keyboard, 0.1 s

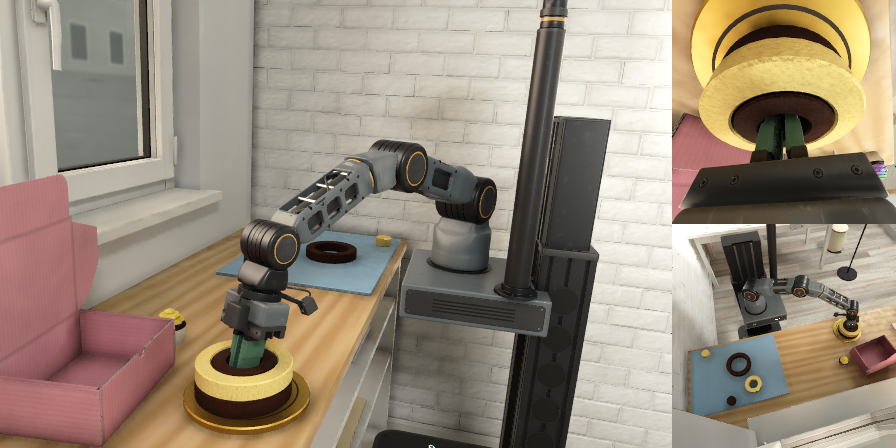R -121 409 767, -17 97 -18, 74 0 -67, 8. Base. Camera 475, 1 23 97, 100 -5 0

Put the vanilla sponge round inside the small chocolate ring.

> a1 r11 w1
